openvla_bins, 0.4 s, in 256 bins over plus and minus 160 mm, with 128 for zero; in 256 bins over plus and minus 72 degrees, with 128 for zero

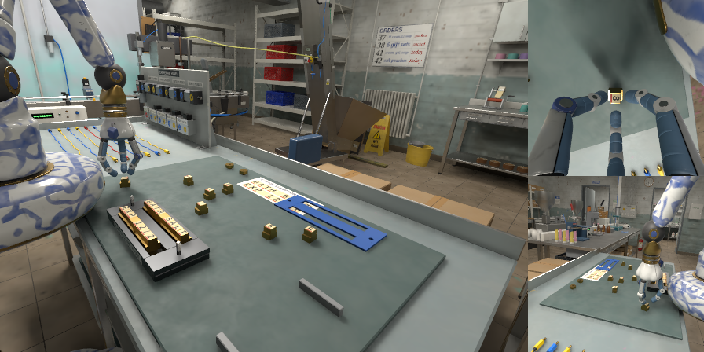R -402 -17 805, 0 97 26, -98 -5 17, 29, tips 0 -22 146, 20 12 147, -19 11 146. Base. Camera 346, 4 -93 -35

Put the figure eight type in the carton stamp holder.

127 130 130 128 129 128 53 128 128 128 128 128 128 128 128 128 128 128 128
